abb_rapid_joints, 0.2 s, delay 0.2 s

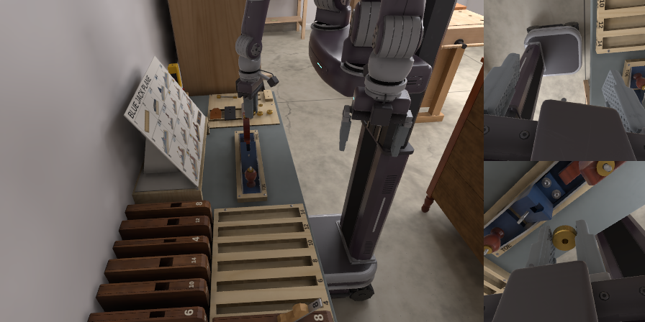R joints -35 34 35 93 -1 18 64, 357 23 183, -1 -1 -100, -46 -89 1, 26. L joints 75 5 25 126 1 25 -1, 131 445 322, 0 -1 -100, 96 -28 1, 94. Torso joints 932. Base. Camera 400 971 716, 0 -79 -62, -100 4 -5
T_ROB_R: MoveAbsJ [-35.5,34.5,34.9,92.9,-0.9,18.4,63.5], vmax, fine, tool0;
T_ROB_R: g_MoveTo 26.0;
T_ROB_L: MoveAbsJ [74.8,4.8,24.9,125.9,0.7,24.9,-1.5], vmax, fine, tool0;
T_ROB_L: g_MoveTo 94.0;
Set_torso [932.3];
Set_base [0.0,0.0,0.0];

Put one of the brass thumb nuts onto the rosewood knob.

T_ROB_R: MoveAbsJ [-42.8,49.5,26.4,74.4,-0.2,30.3,52.7], vmax, fine, tool0;
T_ROB_R: g_MoveTo 20.7;
T_ROB_L: MoveAbsJ [74.8,4.8,24.8,125.9,0.7,25.0,-1.5], vmax, fine, tool0;
Set_base [-0.1,0.0,0.0];
